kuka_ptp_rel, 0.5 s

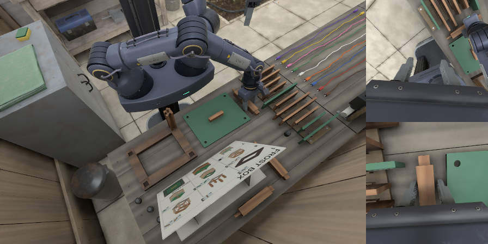R joints -63 92 8 57 -41 48 84, 311 339 18, 26 4 -96, 16 -99 0, 41. L joints 42 -41 -11 128 -20 78 8, 91 381 331, 0 0 -100, 84 -53 0, 55. Torso joints 581. Base. Camera 646 -93 777, -46 11 -88, 39 92 -9

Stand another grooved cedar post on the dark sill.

R: PTP_REL {A1 0.08, A2 -0.38, A3 0.10, A4 0.10, A5 0.10, A6 0.32, A7 -0.28}
R: GRIP(1.4)
L: PTP_REL {A1 -0.28, A2 0.63, A3 0.48, A4 -0.28, A5 0.26, A6 -0.14, A7 0.18}
